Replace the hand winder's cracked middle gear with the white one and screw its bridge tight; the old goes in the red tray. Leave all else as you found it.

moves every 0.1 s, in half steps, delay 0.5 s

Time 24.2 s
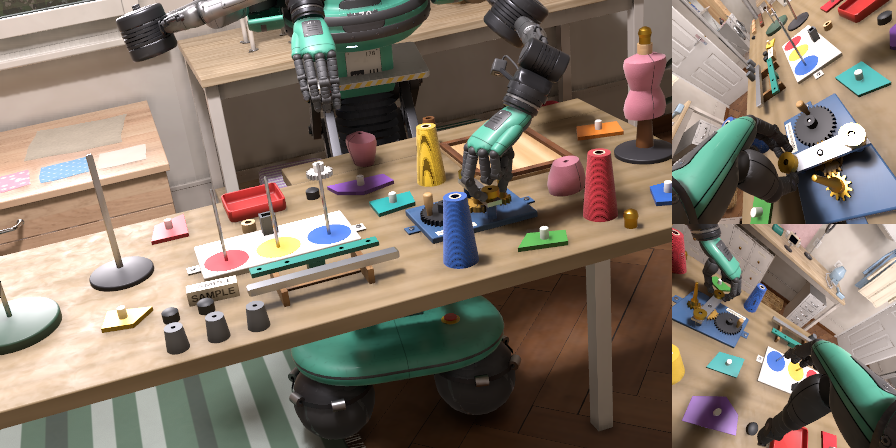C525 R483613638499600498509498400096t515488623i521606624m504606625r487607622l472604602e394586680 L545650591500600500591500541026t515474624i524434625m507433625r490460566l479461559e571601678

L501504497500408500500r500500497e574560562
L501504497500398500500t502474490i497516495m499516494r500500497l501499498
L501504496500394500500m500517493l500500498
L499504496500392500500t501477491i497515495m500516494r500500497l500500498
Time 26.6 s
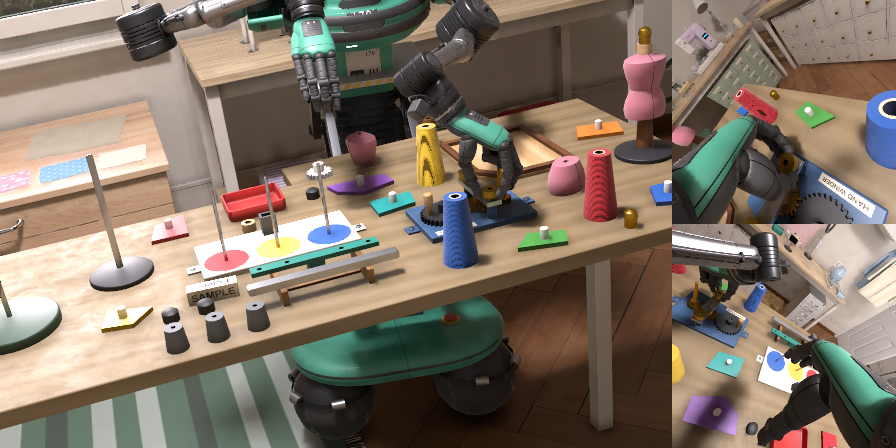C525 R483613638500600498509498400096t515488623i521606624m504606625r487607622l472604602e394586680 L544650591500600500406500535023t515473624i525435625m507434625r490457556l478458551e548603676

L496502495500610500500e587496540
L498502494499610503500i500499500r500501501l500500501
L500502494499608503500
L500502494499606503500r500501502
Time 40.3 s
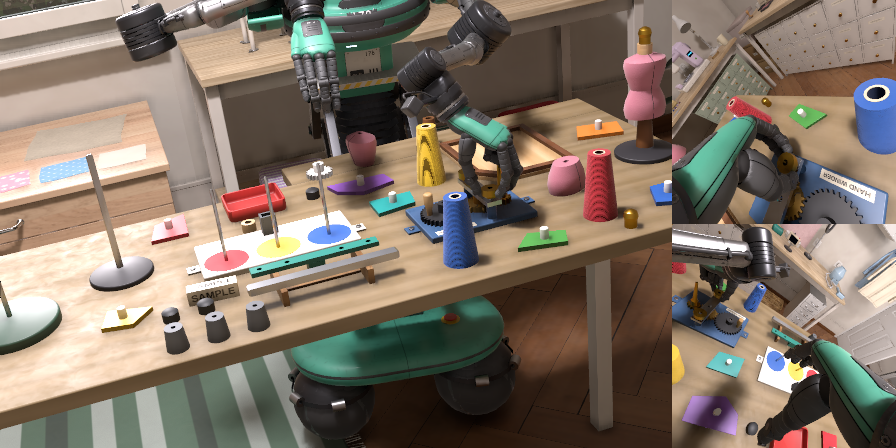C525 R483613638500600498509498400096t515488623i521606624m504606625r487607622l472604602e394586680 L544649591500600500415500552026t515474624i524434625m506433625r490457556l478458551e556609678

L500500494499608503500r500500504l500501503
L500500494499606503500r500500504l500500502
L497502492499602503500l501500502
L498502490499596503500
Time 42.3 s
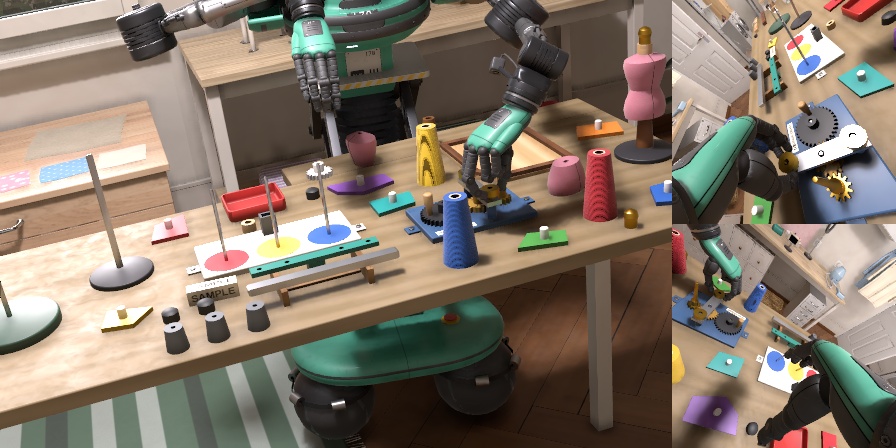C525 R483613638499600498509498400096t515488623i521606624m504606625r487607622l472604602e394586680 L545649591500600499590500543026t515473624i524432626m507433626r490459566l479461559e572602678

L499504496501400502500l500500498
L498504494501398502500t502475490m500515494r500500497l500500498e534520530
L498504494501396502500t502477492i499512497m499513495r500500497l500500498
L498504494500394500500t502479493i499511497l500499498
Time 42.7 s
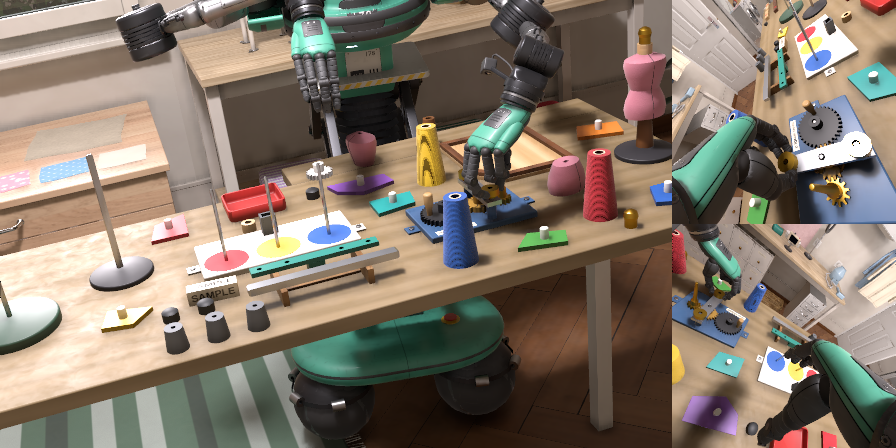C525 R483613638500600498509498400096t515488623i521606624m504606625r487607622l472604602e394586680 L545650591501600501581499558021t515470624i523435625m506434625r490459563l479461557e576607681

L498506494502392499500t502481494i499510497m499511496r500499498l500499498
L499506492502392499500t501483495i498508498m500509497r499499498l500499498
L499506492500394500500t501485495
L499506492500398500500i498506498r499499499l500499499e437474474
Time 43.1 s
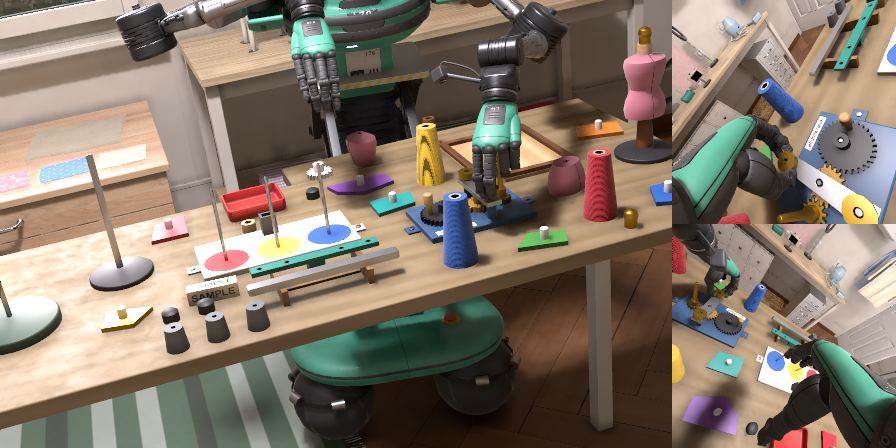C525 R483613638499600498509498400096t515488623i521606624m504606625r487607622l472604602e394586680 L544649591500600500523500597020t515470624i523435625m507434625r490460560l479461555e583613687

L498508488501402502500t501485495i499506498m499508497
L497508486502428499500t501484495r500498499
L496508489502468499500t502478493i499508498m499510497
Lt504473491i498510497m500512496
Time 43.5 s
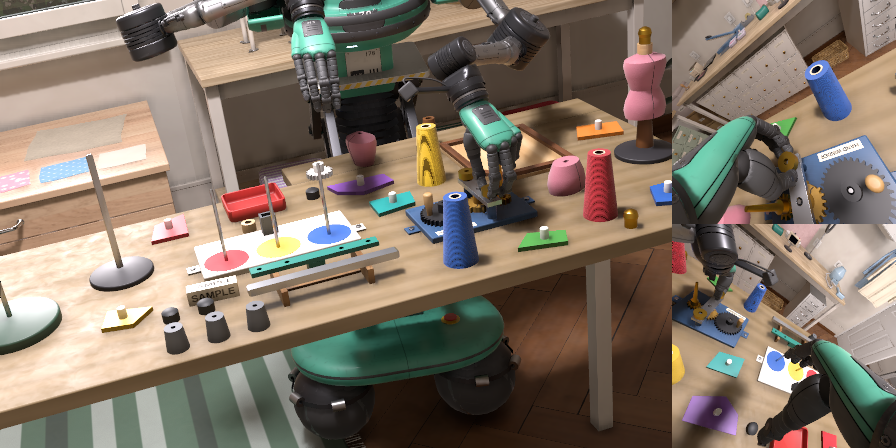C525 R483613638499600498509498400096t515488623i521606624m504606625r487607622l472604602e394586680 L544649591500600500447500585021t515471624i524435625m506434625r490459557l479459552e570614683

Lt504472490i498512497m500513495
Lt504473490
L498508490500504500500t501487497i499506499m499507498
L498508490500508500500t499500500i500500499m499500500
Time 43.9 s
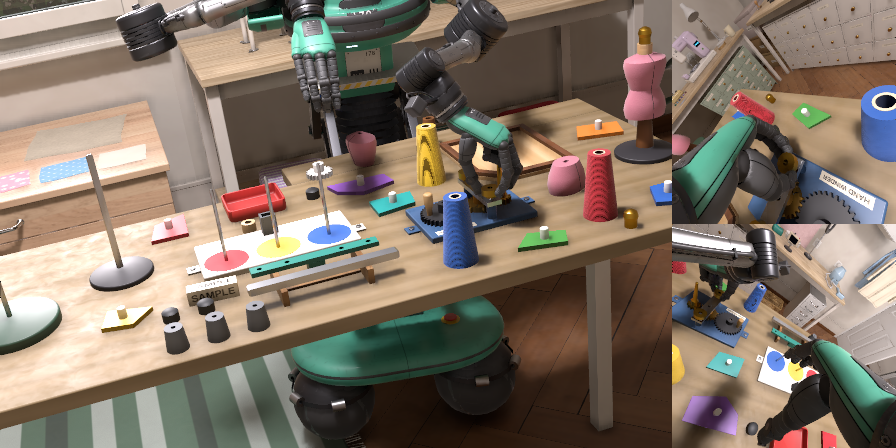C525 R483613638499600498509498400096t515488623i521606624m504606625r487607622l472604602e395586680 L544649591500600500406500533021t514472624i524436625m506435625r490458556l478458551e549603676

L499506492502536499500t500501500i500499500m500499500
L501506496502574499500t500501500i500498500m500498500
L499506498500596500500t500501499i500497500m500497500
L499504498500604500500t499502499i500496500m500496500e636542550
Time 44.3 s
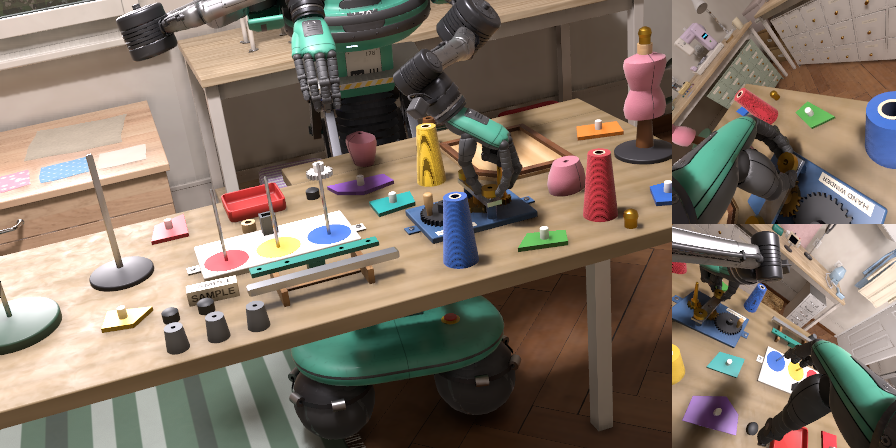C525 R483613638499600498509498400096t515488623i521606624m504606625r487607622l472604602e395586680 L544649591500600499405500531021t515471624i524436625m507435625r490457556l478458551e549603676

L499502496500606500500t499502499
L497502497500606500500i500499500
L497502497501606502500r500501501l500501501
L499502496499606503500t500501501i500499500r500500503l500500503
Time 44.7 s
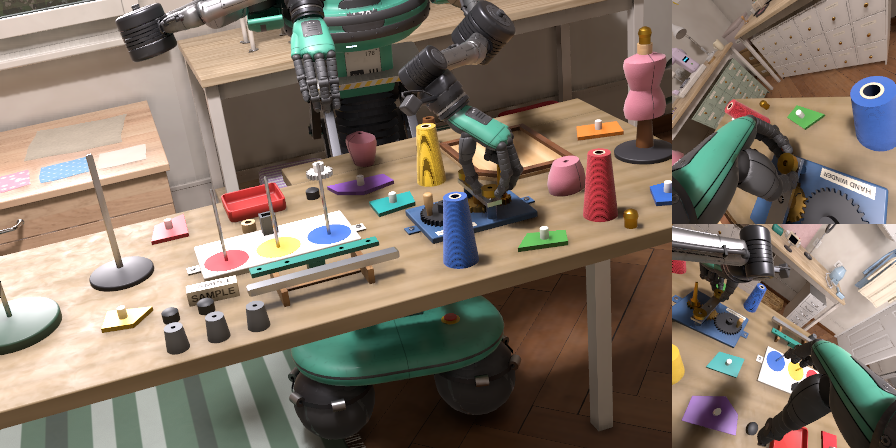C525 R483613638500600498509498400096t515488623i521606624m504606625r487607622l472604602e394586680 L544649591500600500417500556025t516474625i524434625m506434625r490457556l478458551e558609678

L500502494499606503500r500502506l500501503
L500500494499606503500r500501504
L497500492499602503500r500500503l500500502
L497502491499598503500r500500502l500500502
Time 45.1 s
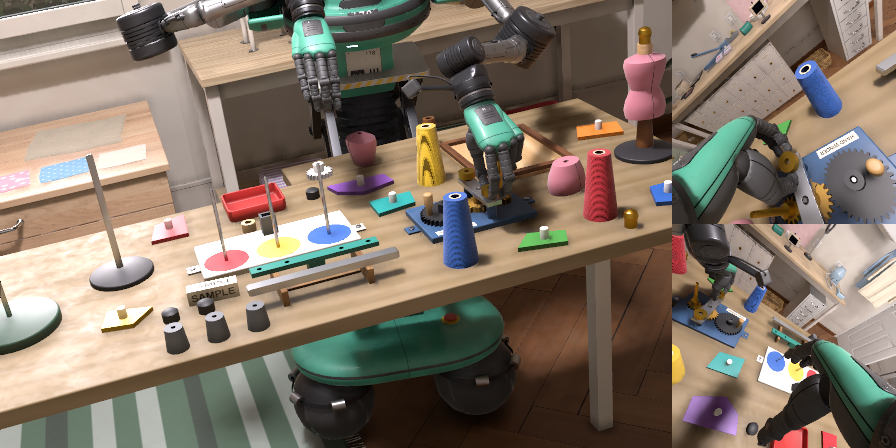C525 R483613638499600498509498400096t515488623i521606624m504606625r487607622l472604602e394586680 L545650591501600501479499598031t514476623i524431625m506430625r490457556l478458551e577614685

L498502488499578503500
L497502491499542503500r500500502l501502503
L497504492498512501500t501500500r500500502l501502503
Ll501501503
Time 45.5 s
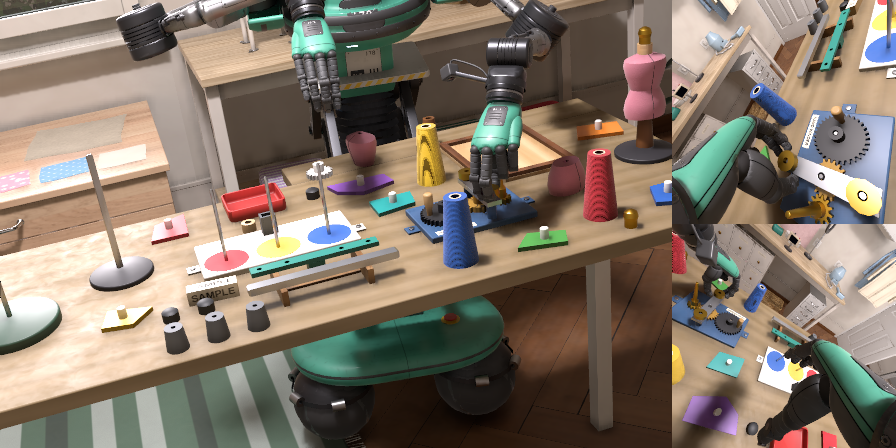C525 R483613638499600498509498400096t515488623i521606624m504606625r487607622l472604602e394586680 L545650591501600501554498584032t514477624i524430625m506430625r490459561l478459554e582611686

Li500499500r500501501
Lt500494500i500504500m500505500r500501502
L500506494
L500506494502498499500i500504500m500505500
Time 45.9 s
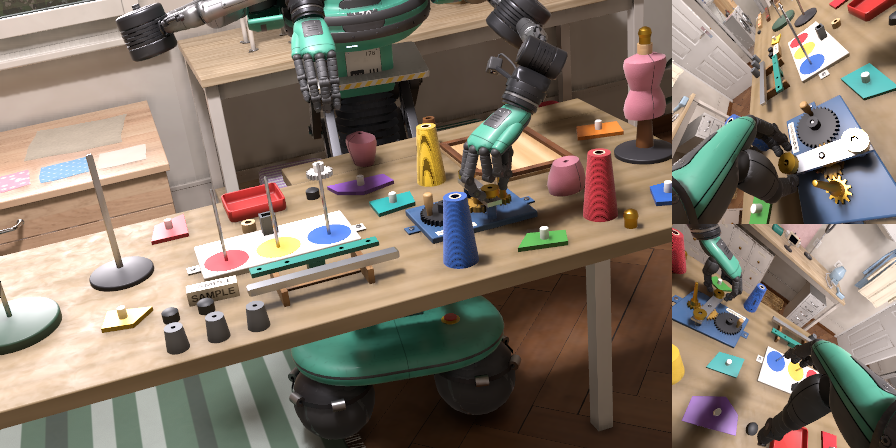C525 R483613638499600498509498400096t515488623i521606624m504606625r487607622l472604602e394586680 L544649591500600500590500544032t514477624i524430625m506430625r490459563l478460556e572602678

L500506494502496499500t500497499i500501500m500501499
L500504494500494500500t501485496i499506498m500507497r500500498l500500498
L500506494500492500500t503475491i498511497m500512495r500500497
L500504494500472500500t504471489i498513496m499515494l501500497
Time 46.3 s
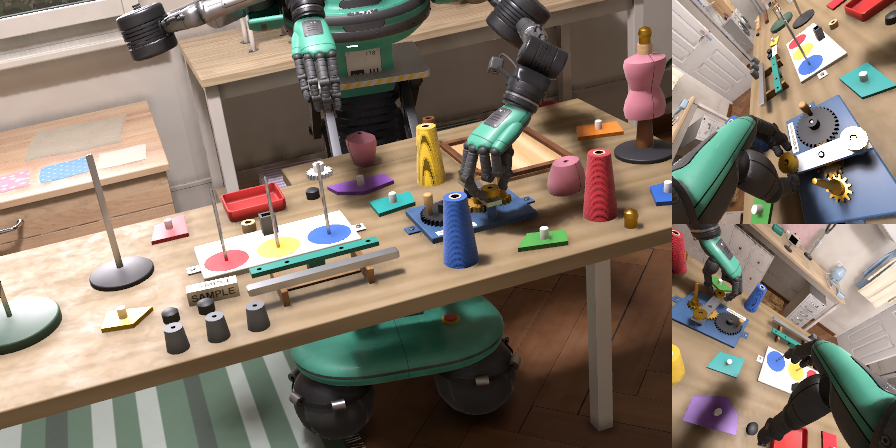C525 R483613638499600498509498400096t515488623i521606624m504606625r487607622l472604602e394586680 L545649591500600500590500544031t515476625i524430625m506430625r490459565l479461559e572603678

L500504494502436499500t503478492i499511497m499513495r500500497
L499504496502410499500t501481494i499509497m500512496r500500497l501499497
L499504496501400502500t501479493i499511497m500513496e555548552
L499504496501396502500t501476491i498513496m500514494r500500497l500500498
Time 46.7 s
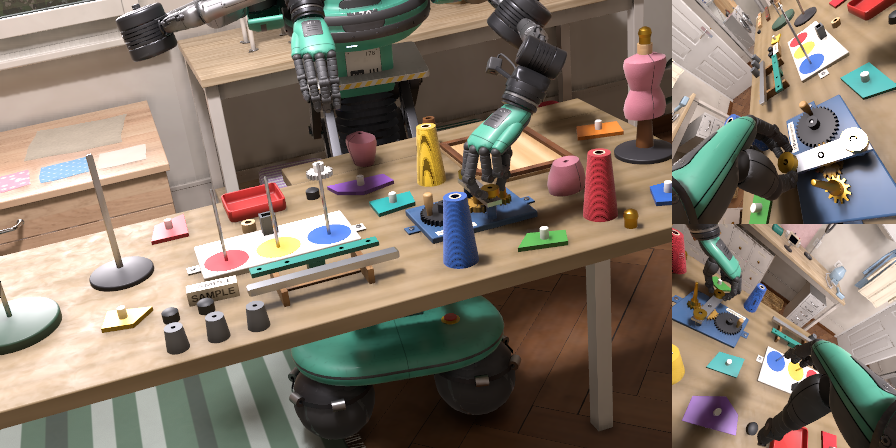C525 R483613638499600498509498400096t515488623i521606624m504606625r487607622l472604602e394586680 L545649591500600500589500546023t515471624i524434625m506433625r490460566l479461559e573603679

L499504496500392500500i498512496l500500498
L498504494500392500500t501478492i498511497m499514495r500499497l500500498
L500504494501392502500t501479493m499513495l500499498
L500506494502390499500
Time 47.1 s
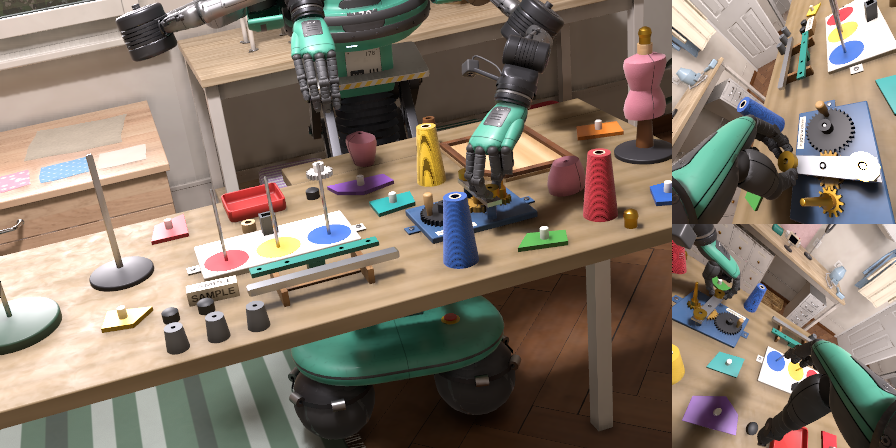C525 R483613638500600498509498400096t515488623i521606624m504606625r487607622l472604602e394586680 L545649591501600500563499578020t516470624i524434625m506434625r490460562l479461556e581610685

L499506492502390499500t500484495i498508498m500510497r500499498l500499499e444484474
L499506492502394499500t499487496i499506498m500508497l500499499e440470471
L498508490500404500500m500507498e435462473
L496508484500414500500t498487496i499504499m500506498r499499499e427448476
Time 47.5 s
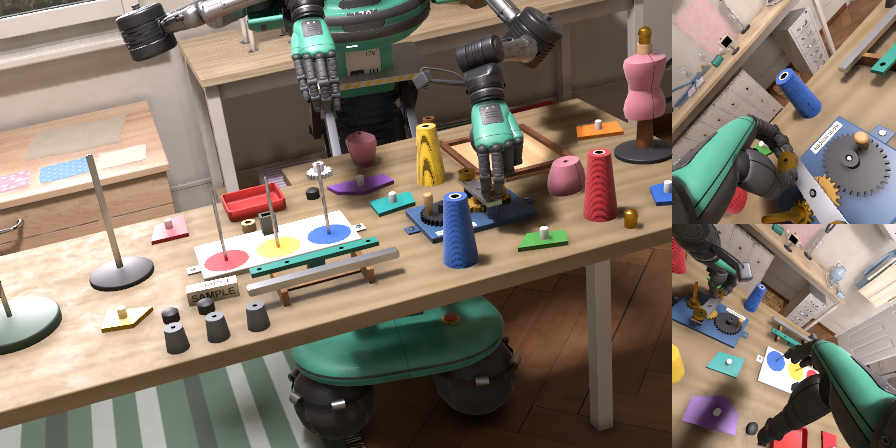C525 R483613638499600498509498400096t515488623i521606624m504606625r487607622l472604602e394586680 L544649591500600500490500600020t516470624i524435625m506434625r490460559l479460553e579616687

L496508484500440500500t499484495i499505499m500507497e451454484
L496508489502472499500t501484495
L498508488t503483495m500509497
Li499506498
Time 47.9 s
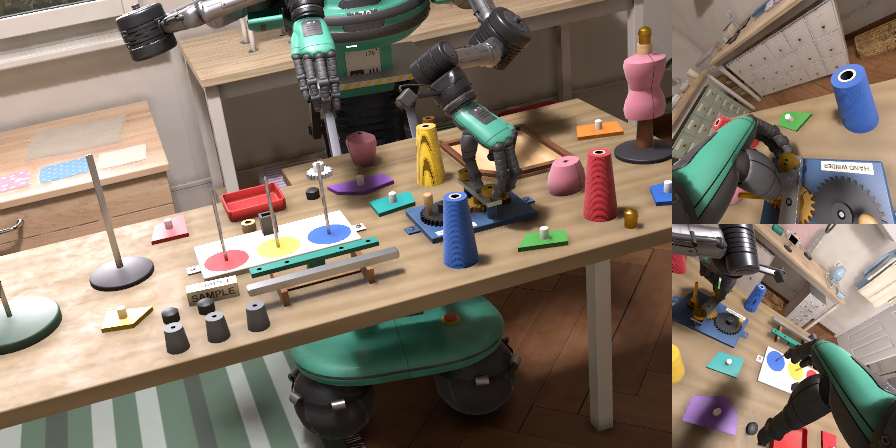C525 R483613638499600498509498400096t515488623i521606624m504606625r487607622l472604602e394586680 L544649591500600500422500562021t516471624i524435625m506435625r490458557l478459551e561611679

Lt502480494i499508498m500511496
L498508488500504500500t501490497i499504499m500505498
L498508488500508500500t499500500i500499500m500499500
L498508490503532501500t499501500
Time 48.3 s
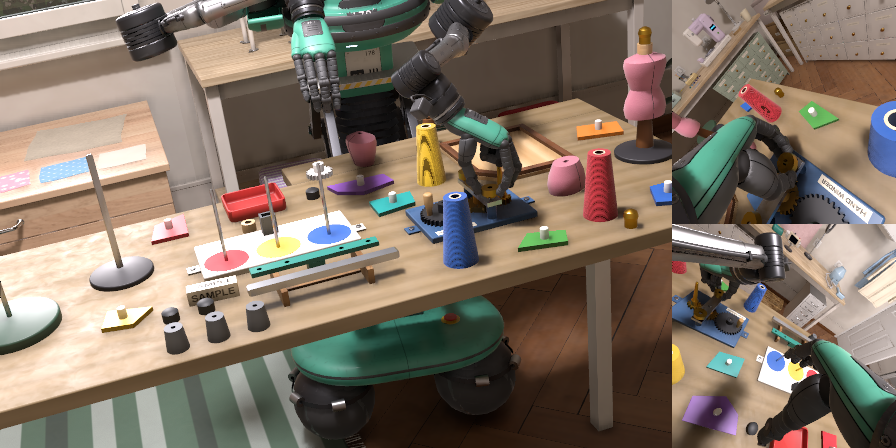C525 R483613638499600498509498400096t515488623i521606624m504606625r487607622l472604602e395586680 L544649591500600499403500522021t514471624i524435625m506434625r490458556l478458551e544599675

L500506494502566499500t499501500i500498500m500498500
L501504497500592500500t499502500i500497500m500497500
L502504499500604500500t499502499i500496500m500496500e648556550
L499502498500610500500i500498500m500498500
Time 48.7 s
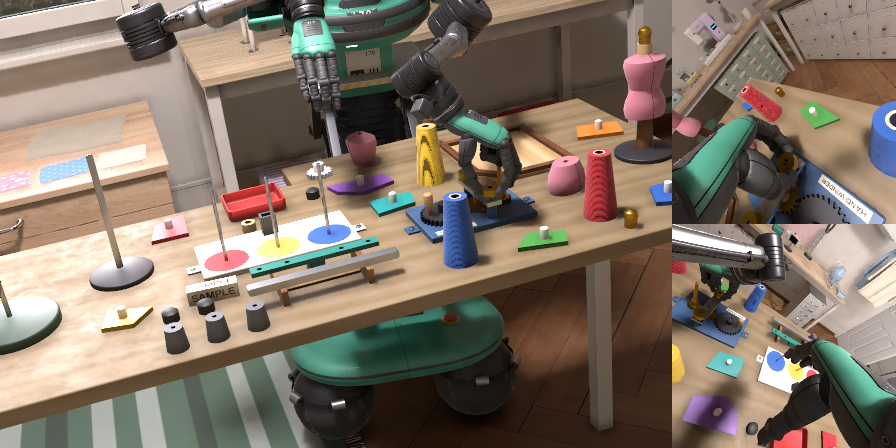C525 R483613638499600498509498400096t515488623i521606624m504606625r487607622l472604602e394586680 L544649591500600499403501523021t515471624i524436625m507434625r490458556l478458551e545599675

L497502497500612500500
L496502495498612501500t500501500r500501502l500501501
L497502497499610503500i500499500r500501504
L499502496499608503500t500501501l501502505
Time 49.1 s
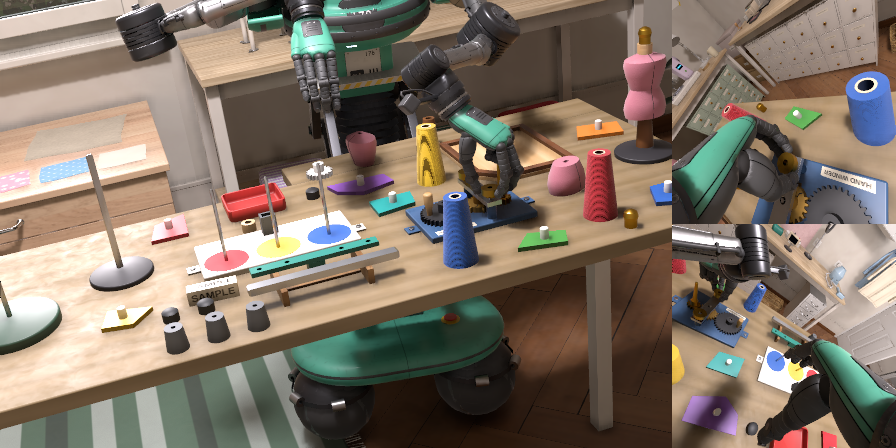C525 R483613638500600498509498400096t515488623i521606624m504606625r487607622l472604602e394586680 L544649591500600500421500561027t515474624i524433625m506432625r490458556l478458551e561610679

L500502494499606503500e541474508
L499500492499602503500r500500502
L498500490499596503500r500500502l500500502
L498502488499590503500
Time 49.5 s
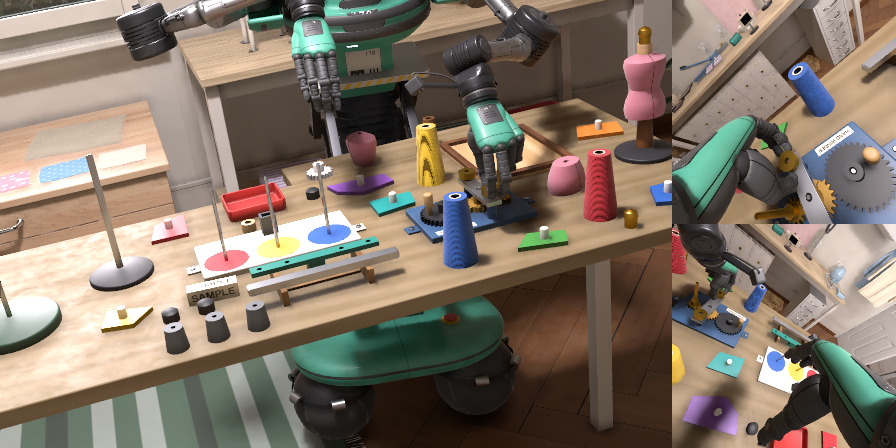C525 R483613638500600498509498400096t515488623i521606624m504606625r487607622l472604602e394586680 L545649591501600501490499600030t514476623i524431625m506430625r490458556l478459551e579614686

L498502488499566503500r500500502
L497502491498530501500m500499500l500500501
Lr500501503l501500502
L502506493500500500500i500499500
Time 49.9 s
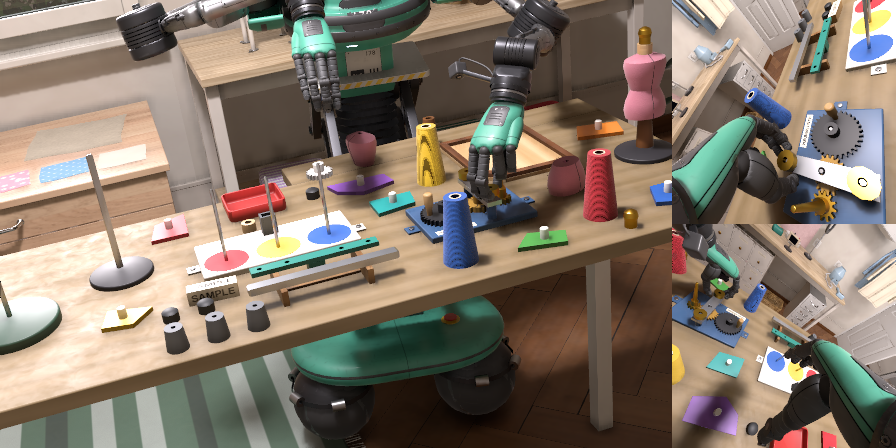C525 R483613638499600498509498400096t515488623i521606624m504606625r487607622l472604602e394586680 L545649591501600501563498578032t514477624i524430625m506430625r490459560l479461556e582609685

hold
Lt501499500r500500502l500500501
Lt501495500i500504500m500504500r500500501
L497504491500498500500
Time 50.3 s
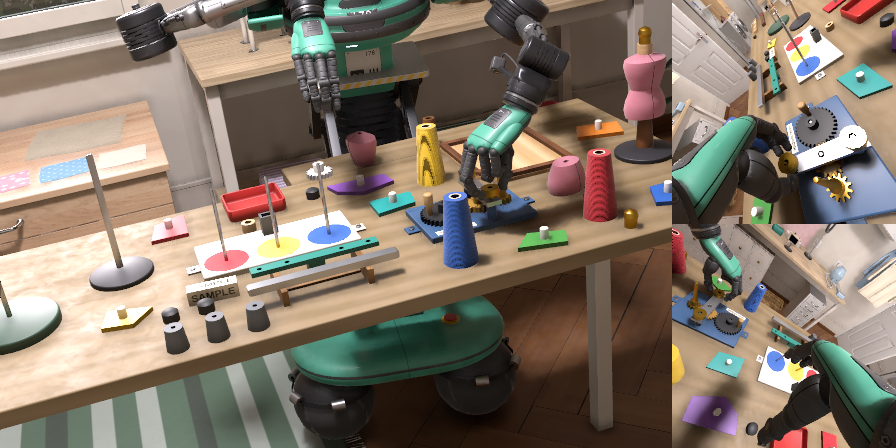C525 R483613638499600498509498400096t515488623i521606624m504606625r487607622l472604602e394586680 L544649591500600500591500541032t514477624i524430625m506430625r490459563l478461557e571600678

L499504492500496500500t500495500m500504500
L499506492500496500500t500501500i500503500m500504500
L499506492500494500500t500493498i499502500m500502499
L497504492500492500500t502482494i499507498m499508497r500500497l500500498
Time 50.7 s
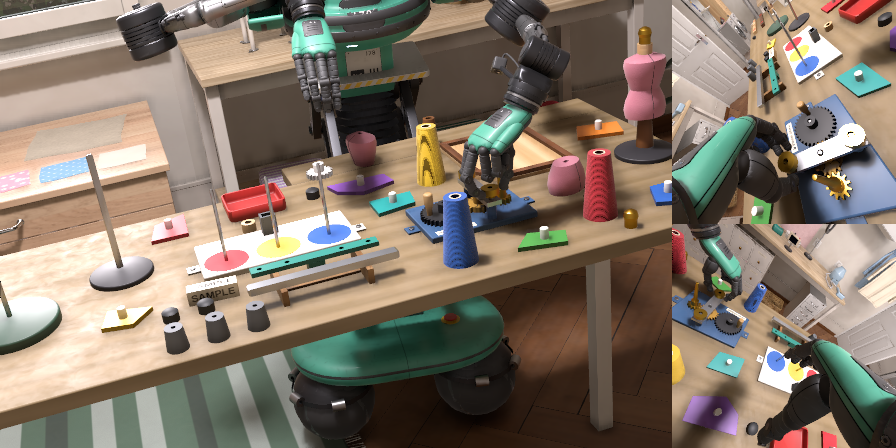C525 R483613638499600498509498400096t515488623i521606624m504606625r487607622l472604602e394586680 L545649591500600500591500541033t515477624i524429625m506429625r490460565l479461559e571601678

L500504494502468499500t503471489i498511496m499512495l501500497
L499504496502430499500t503475491i498510497m499511496r500500497
L499502496500406500500t502480494i499508498m500509497r500500497l501499497
L499504496500400500500t501478493i499510498m500511496
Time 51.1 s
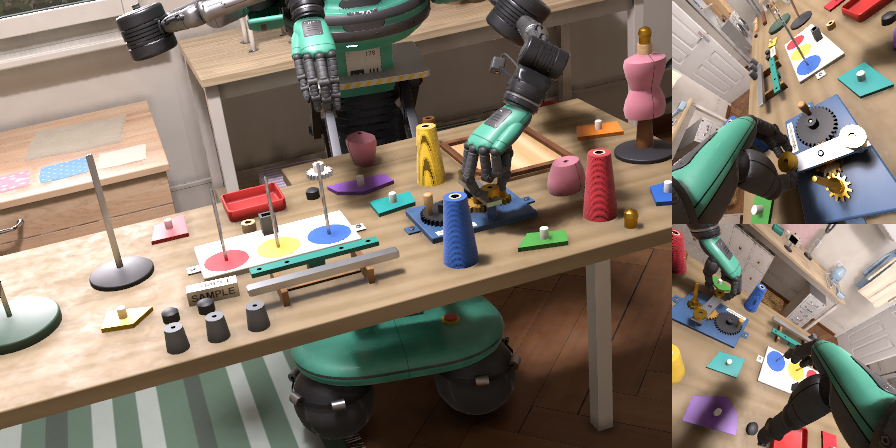C525 R483613638499600498509498400096t515488623i521606624m504606625r487607622l472604602e394586680 L545649591500600500590500543025t515473625i524433625m506433625r490460566l478461559e572601678

L496504495501398502500t502476491i498512496m500513495r500500497l500500498
L496504495501396502500t502473489i498514495m499514494r500499497l500500498
L498504494501396502500t502475490i498512496l500500498e501508504
L500504494501398502500t502476491m500513495r500499497l500499498
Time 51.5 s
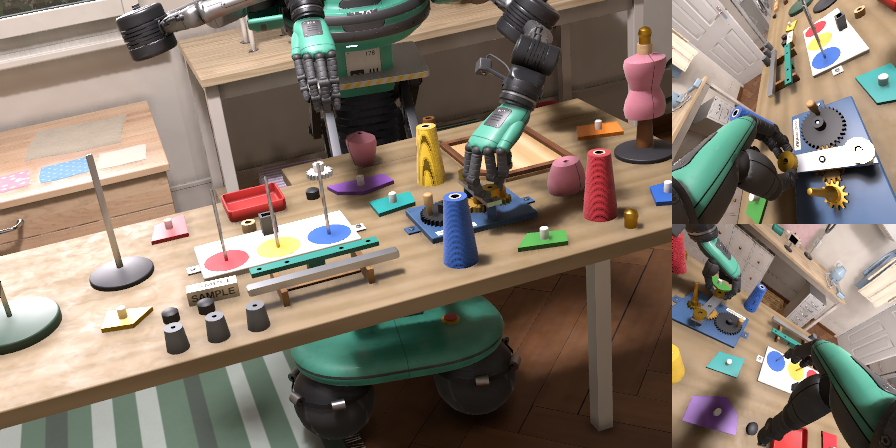C525 R483613638499600498509498400096t515488623i521606624m504606625r487607622l472604602e394586680 L545649591501600500576499565021t516470623i524434624m506434625r490460563l479461557e579607683

L500504494502398499500t502475491m500513495l500499498
L499506492502396499500t501479492i498510497m500511496r500499498
L499506492502396499500t500483494i498507498m499509497l500499499
L500506489500398500500t501482494r500499499l500499499
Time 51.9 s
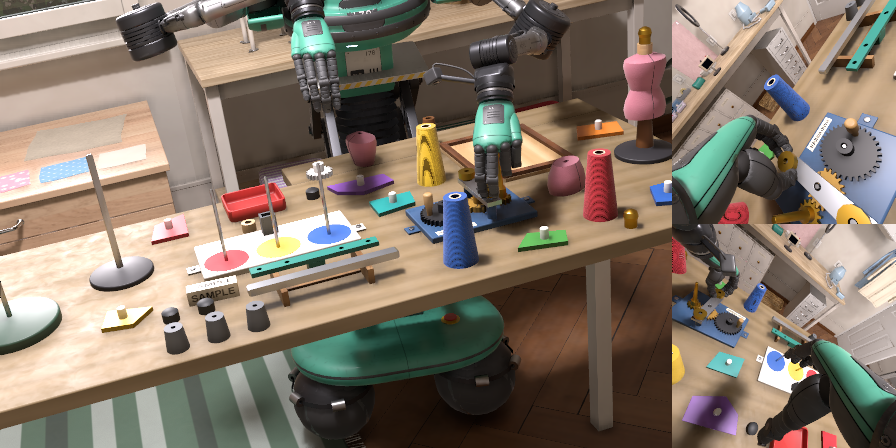C525 R483613638499600498509498400096t515488623i521606624m504606625r487607622l472604602e394586680 L544649591500600500502500600020t515469624i524435625m506434625r490459559l479460554e582612686

L498508488500426500500t500483494i499507498m500508497r500499499
L498506490502466499500t501482494
L499506492t501481494
Lt502480494i499507498m500509497
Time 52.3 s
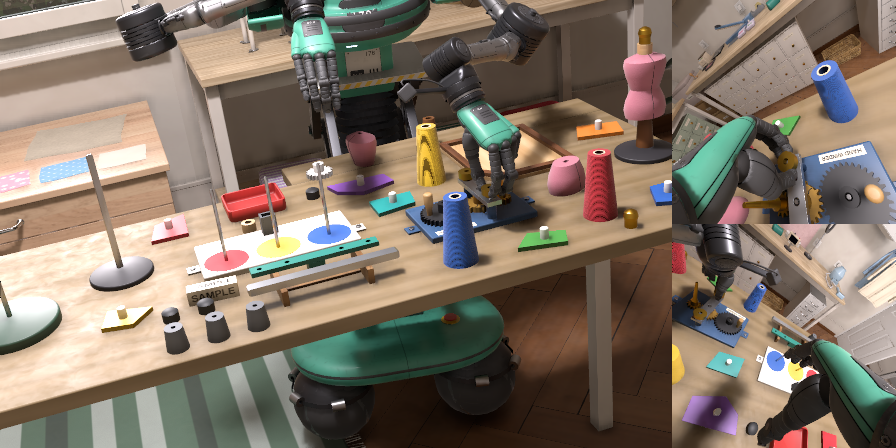C525 R483613638499600498509498400096t515488623i521606624m504606625r487607622l472604602e394586680 L544649591500600500440500580020t516470624i524435625m506434624r490458557l478459552e570611681

L499508492500500500500t502478493i499508498
L499506492500504500500t501489497i499504499m500505498
L499506492500510500500t500501500i500499500m499500500
L500506494500536500500m500499500e588534519
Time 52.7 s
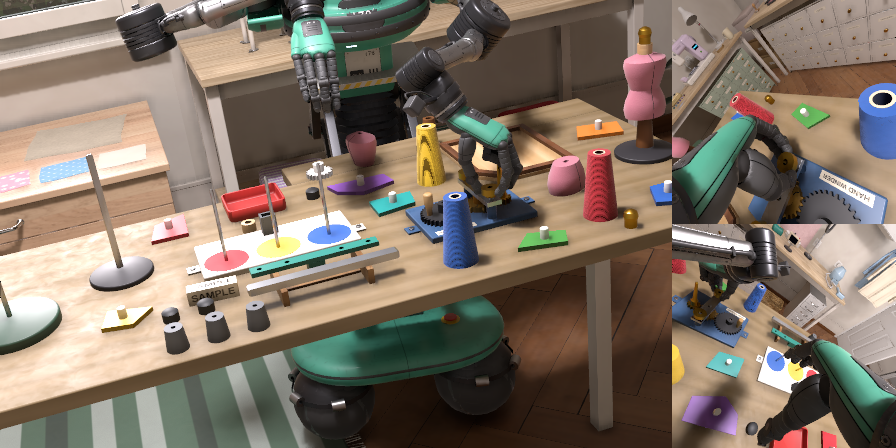C525 R483613638499600498509498400096t515488623i521606624m504606625r487607622l472604602e395586680 L544649591500600500408500538021t514471624i524435624m506434624r490457556l478458551e552604676

L501506496502574499500t500501500i500498500m500498500
L501506497502598499500t499501500i500497500m500497500
L501504497500606500500t499501499m500497500
L497502497501608502500t499501499i500499500e621516552
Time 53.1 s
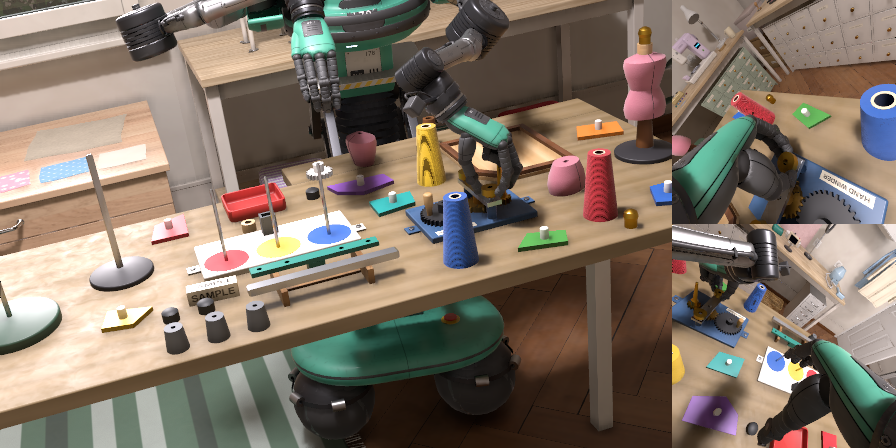C525 R483613638499600498509498400096t515488623i521606624m504606625r487607622l472604602e394586680 L544649591500600500408501539022t515471624i524435625m507434625r490457556l478458551e553605676

L495502498501608502500
L497504497498608501500i500501500
L497502497498606501500t500502500i500499500r500501502l500501501
L499502496499604503500
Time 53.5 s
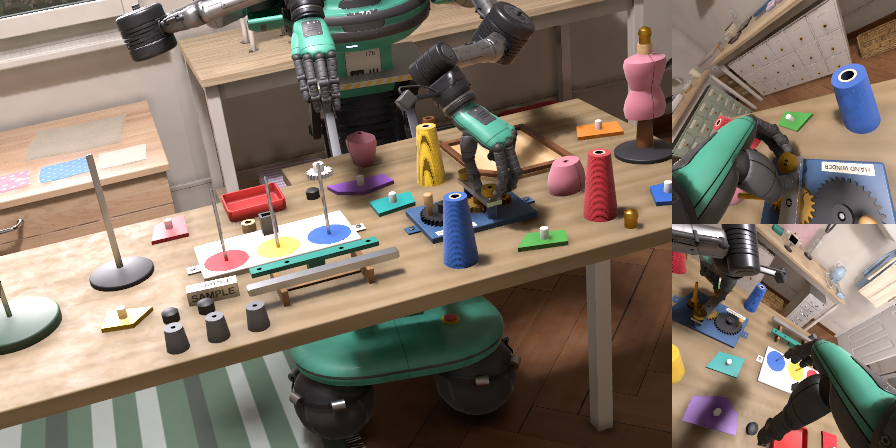C525 R483613638500600498509498400096t515488623i521606624m504606625r487607622l472604602e394586680 L545649591501600500434500575027t515474624i524433625m506432625r490457556l478458551e568610680

L498502494499604503500l500501501
L497502492499598503500r500500502l500500501
L497502491499586503500r500501503l501500501
L498504488499578503500t500500501i500500501r500502503l501500501
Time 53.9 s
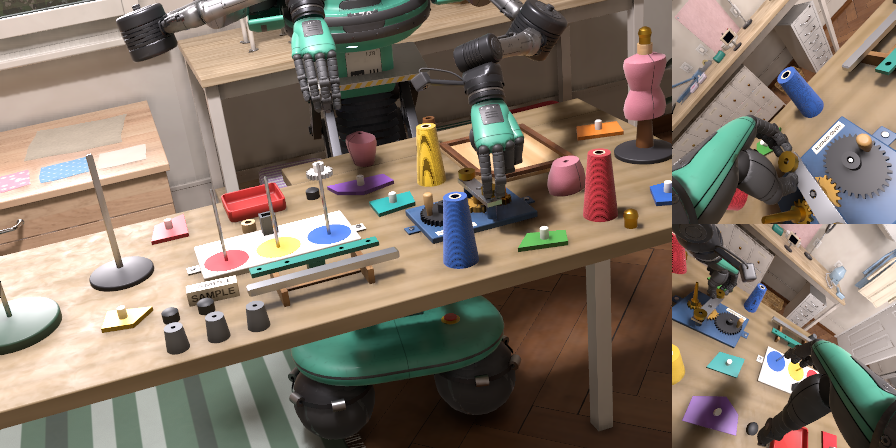C525 R483613638500600498509498400096t515488623i521606624m504606625r487607622l472604602e394586680 L545649591501600501507499600029t515475623i524432625m506430625r490457556l478458551e583611686

L498504488498552501500i500499501m500499501r500502503l501502503
L498504490498520501500r500502503l501502504
Lr500500502l500501506
Lr500500502l500500504
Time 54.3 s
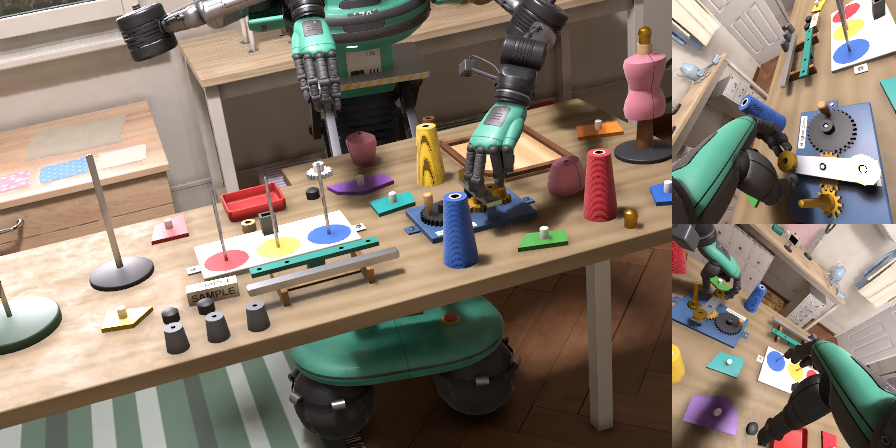C525 R483613638499600498509498400096t515488623i521606624m504606625r487607622l472604602e394586680 L545649591501600501573499569031t515477623i524431625m506430625r490458558l478459552e581607683

Lr500500502l500500502
Ll500500501
Lt501495500i500505500m500505500r500499502
Lm500506500
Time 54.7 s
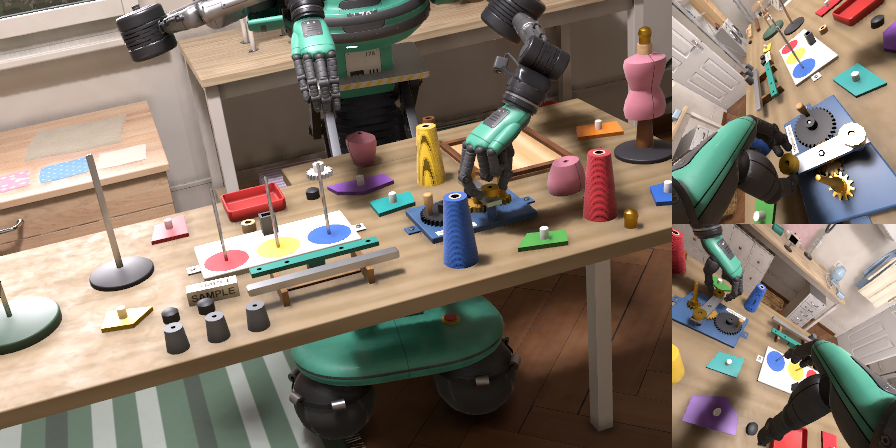C525 R483613638499600498509498400096t515488623i521606624m504606625r487607622l472604602e395586680 L544649591500600499593500537032t514477624i524430626m506429625r490461562l479461555e570599676

L499506492502498499500t500495500i500505500
L499506492502496499500t500495499i499503499m500503499
L499506492500494500500t501487496i499507498m500506497r500500498l501500498
L499504492500494500500t502479493i498510496m499510495r500500497
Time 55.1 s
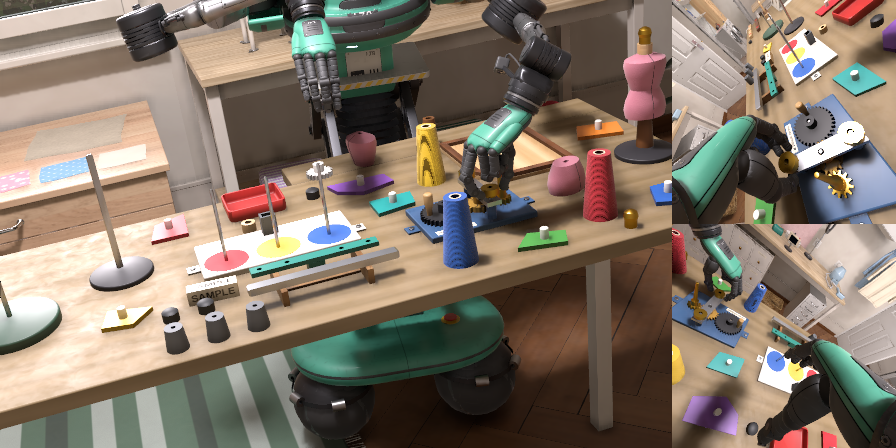C525 R483613638499600498509498400096t515488623i521606624m504606625r487607622l472604602e395586680 L545649591500600499593500537032t514477624i524430626m506429626r491461564l479461559e570599677

L500504494502480499500i499510497l501499497
L499502496502448499500t503480493i498511497m499511496r500500497
L499502496500420500500t503479493r500500497l500500498
L499502498501408502500t503476491i498512496m500512495l500500498
